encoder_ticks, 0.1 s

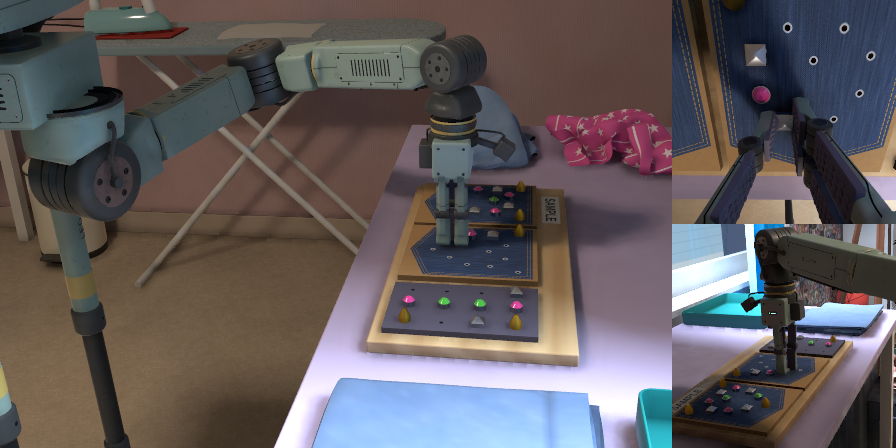R joints -67 99 81 100 80 97 -31, 711 147 48, 0 0 -100, -3 -100 0, 15. Torso joints 525. Camera 761 -971 556, -18 90 -40, 98 17 -6
1280,3173,2974,3182,2955,3150,1690,15,525

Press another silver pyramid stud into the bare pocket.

1281,3164,2986,3184,2965,3141,1690,0,525
